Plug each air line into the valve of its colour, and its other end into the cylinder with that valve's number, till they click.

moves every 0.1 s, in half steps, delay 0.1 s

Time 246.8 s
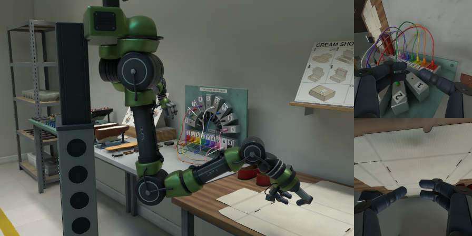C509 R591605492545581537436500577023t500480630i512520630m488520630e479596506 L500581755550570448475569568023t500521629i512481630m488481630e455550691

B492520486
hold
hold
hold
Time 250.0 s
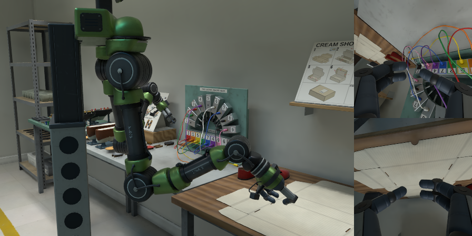C509 R586606492546581536438500579023t500480630i512520630m488520630e474596509 L502580692558577475510524597023t500521629i512481630m488481630e441594636

L569556391506516515500
L573556393506516515500
L578556397504516516500
L584556400505516514500
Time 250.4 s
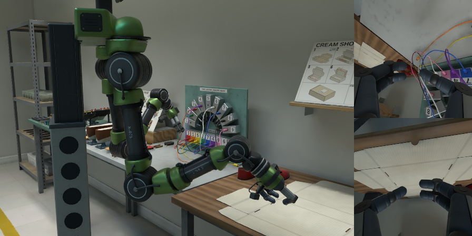C509 R586606492546581536438500579023t500480630i512520630m488520630e474596509 L513589674549583473516522596023t500521629i512481630m488481630e439596625

L589558404505516514500
L592558409507514513500
L596558414507514513500
L601558418508514511500
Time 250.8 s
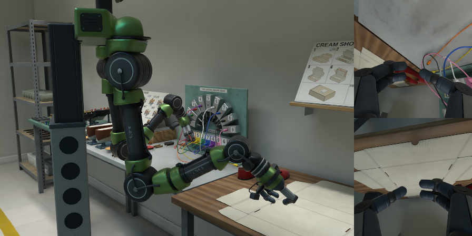C509 R586606492546581536438500579023t500480630i512520630m488520630e474596509 L528599659540587472522520595023t500521629i512481630m488481630e440596622

L602558419508514511500
L604556422510514510500
L605560430510514510500
L608562442509514509500
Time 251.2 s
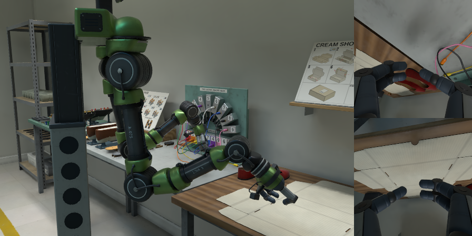C509 R586606492546581536438500579023t500480630i512520630m488520630e474596509 L544608646531591474528517594023t500521629i512481630m488481630e447595622

L607566475507512510500
L604566514506512508500
L585562560505510506500
L558554594
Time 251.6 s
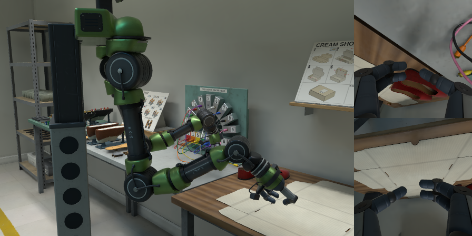C509 R586606492546581536438500579023t500480630i512520630m488520630e474596509 L561619643524594475534515593023t500521629i512481630m488481630e460592622

L520540614501504502500
L486526618
L469514604502500499500
L462508581
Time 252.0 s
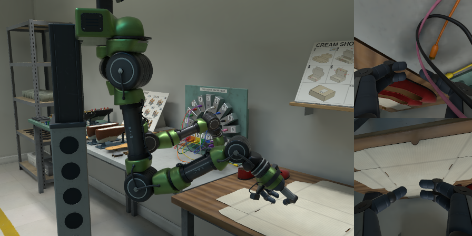C509 R586606492546581536438500579023t500480630i512520630m488520630e474596509 L565626659522594475536516592023t500521629i512481630m488481630e467589628

L471504553
L479502530
hold
hold
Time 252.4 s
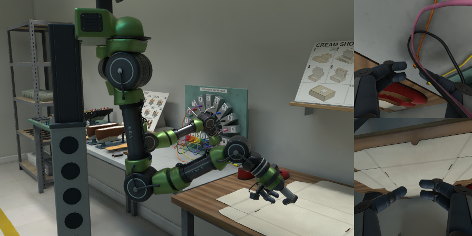C509 R586606492546581536438500579023t500480630i512520630m488520630e474596509 L561627668522594476536515592023t500520629i512481630m488481630e465589631

L497498502
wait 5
L498500501
hold
hold
hold
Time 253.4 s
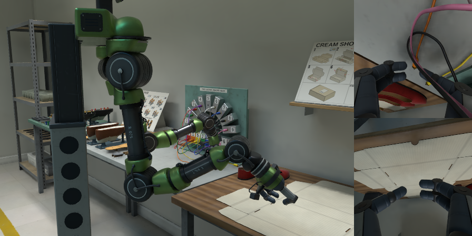C509 R586606492546581536438500579023t500480630i512520630m488520630e474596509 L561627669522595476536515592023t500520629i512481630m488481630e465589631

L504514499500498500500
L508530497
L509542496500496500500
L506546495498494501500
L503538498
